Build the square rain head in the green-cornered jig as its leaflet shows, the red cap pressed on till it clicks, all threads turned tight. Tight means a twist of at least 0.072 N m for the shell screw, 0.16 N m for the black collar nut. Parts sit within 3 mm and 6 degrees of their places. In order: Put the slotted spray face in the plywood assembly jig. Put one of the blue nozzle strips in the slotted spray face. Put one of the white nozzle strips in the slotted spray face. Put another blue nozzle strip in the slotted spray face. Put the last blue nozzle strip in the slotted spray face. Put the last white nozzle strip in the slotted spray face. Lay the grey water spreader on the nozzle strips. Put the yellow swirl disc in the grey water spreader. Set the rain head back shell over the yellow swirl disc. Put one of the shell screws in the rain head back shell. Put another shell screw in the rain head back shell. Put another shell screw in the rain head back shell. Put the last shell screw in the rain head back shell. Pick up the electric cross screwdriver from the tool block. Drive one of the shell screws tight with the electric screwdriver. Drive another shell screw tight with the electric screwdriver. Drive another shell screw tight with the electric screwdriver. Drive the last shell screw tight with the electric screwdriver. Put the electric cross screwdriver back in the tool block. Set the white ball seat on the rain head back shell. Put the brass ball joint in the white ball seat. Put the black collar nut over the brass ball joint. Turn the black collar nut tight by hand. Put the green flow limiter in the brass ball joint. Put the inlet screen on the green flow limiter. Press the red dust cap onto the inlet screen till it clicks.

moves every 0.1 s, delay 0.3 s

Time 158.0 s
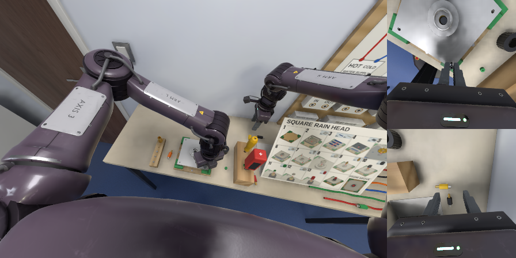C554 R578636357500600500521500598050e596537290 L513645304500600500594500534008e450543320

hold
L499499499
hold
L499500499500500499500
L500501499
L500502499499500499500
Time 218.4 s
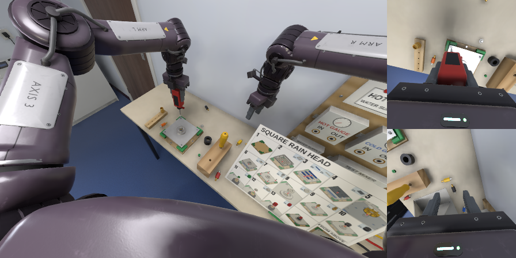C554 R565608349500600500584500555050e597521284 L479610378500600500588500452042e439523316

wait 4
L499503498500501499500
L499499498500500499500
L500498498500497500500
L500497498500493500500
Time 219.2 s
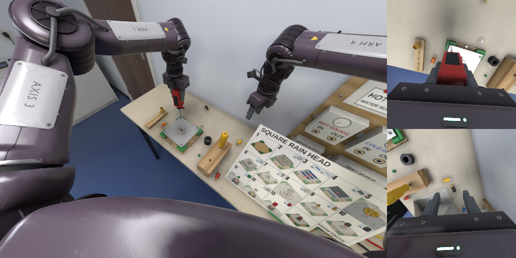C554 R565609349500600500584500555050e597521284 L479610378500600500588500452042e439523316

L500496497
L499495497
L499495498
L499495498
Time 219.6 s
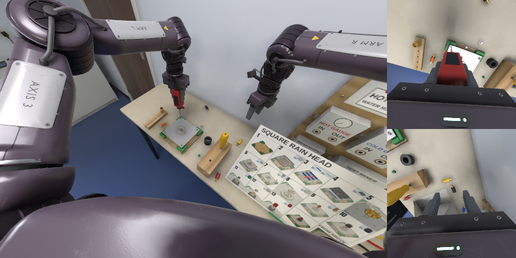C554 R565608348500600500584500555050e597521283 L479609377500600500591500458042e438523315

hold
hold
hold
L505492494
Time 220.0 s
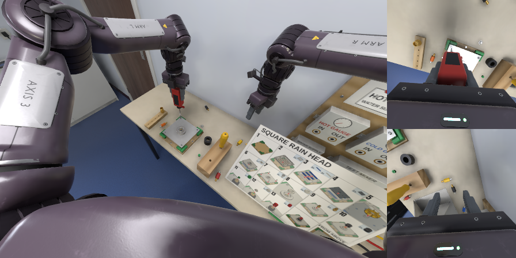C554 R565608349500600500584500555050e597521283 L479608377500600500591500458042e438522315

L512487488e507492497
L520486480
L526488474
L530490473
L530493473
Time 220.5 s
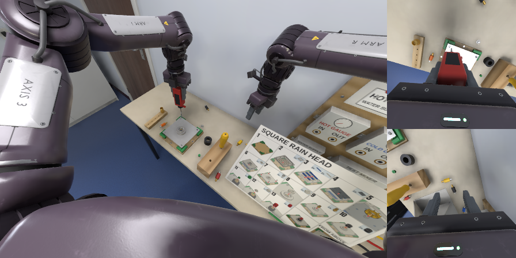C554 R565609348501600500584500555050e597521283 L483605374500600500591500458042e439519313

L527494475e513495498
L523495478e514492496
L518500483e513496498
L512506487e509503501
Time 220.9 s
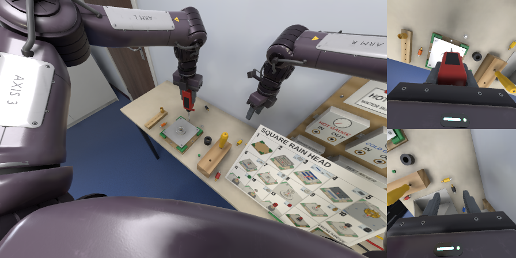C554 R565609349500600500584500555050e597521283 L496602363500600500591500458042e442516313

L506510493e506507504
L501511497e504508504
L498507499e503505503
hold
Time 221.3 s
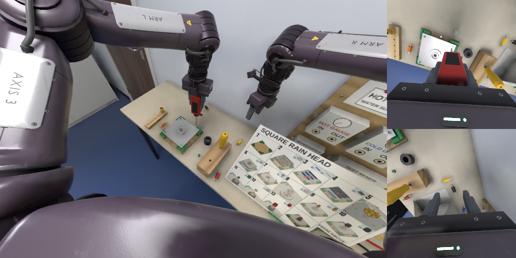C554 R565608349500600500584500555050e597521283 L503603357500600500591500458042e445515313

hold
hold
hold
hold
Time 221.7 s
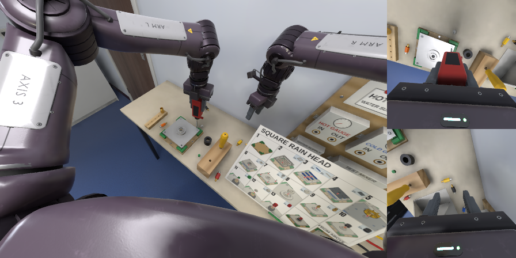C554 R565609349500600500584500555050e597521283 L503606357500600499591500458042e444517313

hold
L499498499
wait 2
L499500498
L500503498
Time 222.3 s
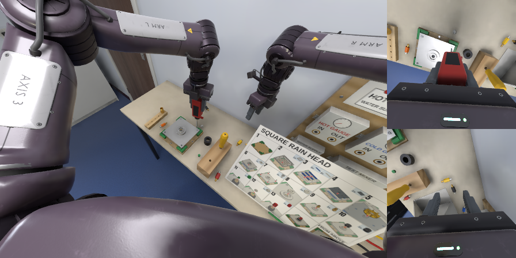C554 R565609349500600500584500555050e597521283 L503606357500600500591500458042e445517313

L500504498
L499503499
L498503499
L499503498
L499503498
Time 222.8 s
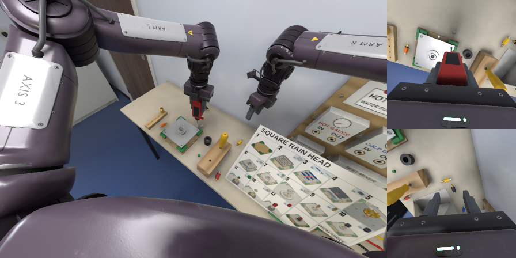C554 R565609349500600500584500555050e597521283 L503608357500600500591500458042e445518313

L499505499
L499507499
L499508499
L499509499
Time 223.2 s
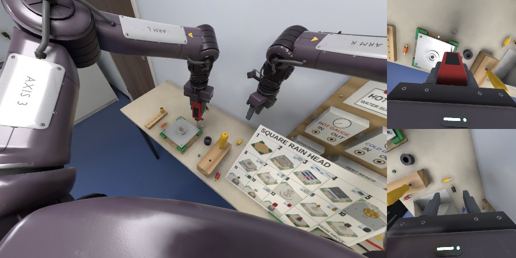C554 R565609349500600500584500555050e597521284 L503609357500600500591500458042e445518314

L498510499
L498511499
hold
hold
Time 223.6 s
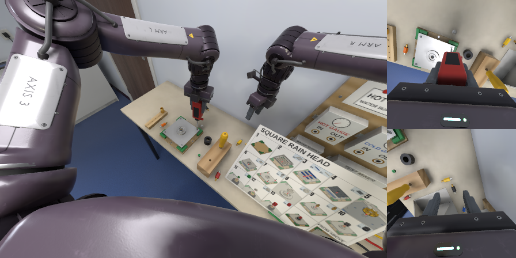C554 R565609349500600500584500555050e597522285 L504609358500600500591500458042e445519315

L499512499
hold
L498512499
L498512499
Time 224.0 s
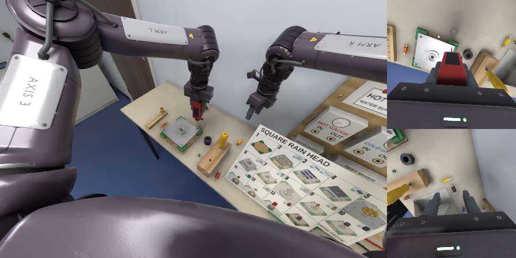C554 R565609349500600500584500555050e597522285 L503609358500600500591500458042e446519315

hold
hold
hold
hold
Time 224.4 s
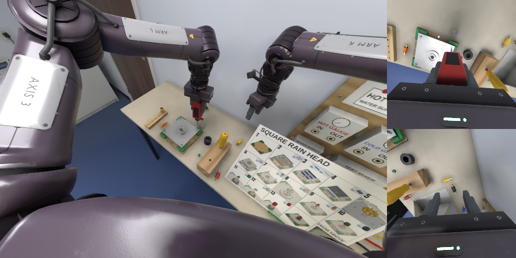C554 R565609349500600500584500555050e596522285 L503609358500600500591500458042e446519315

hold
hold
hold
hold
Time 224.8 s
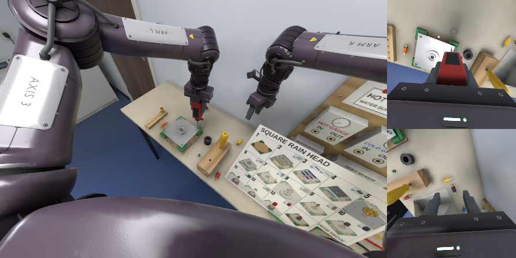C554 R565609349500600500584500555050e596522285 L503610358500600500591500458042e446519315

hold
hold
hold
hold
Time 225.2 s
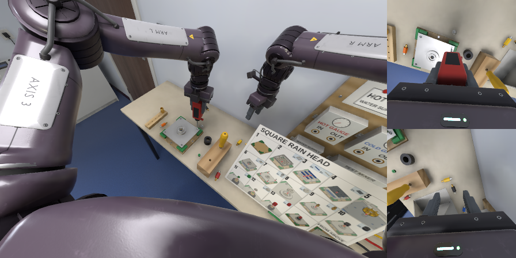C554 R565609349500600500584500555050e596522285 L503610358500600500591500458042e446519315

hold
hold
hold
hold
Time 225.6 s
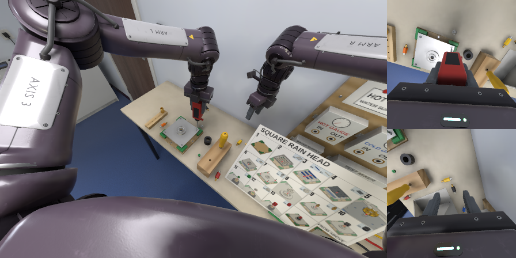C554 R565609349500600500584500555050e596522285 L503610358500600500591500458042e446519315

hold
hold
hold
hold
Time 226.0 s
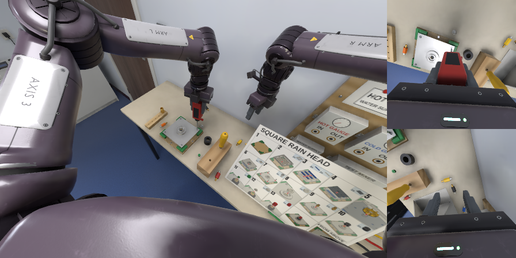C554 R565609349500600500584500555050e596521284 L503610358500600500591500458042e446519315

hold
hold
hold
hold
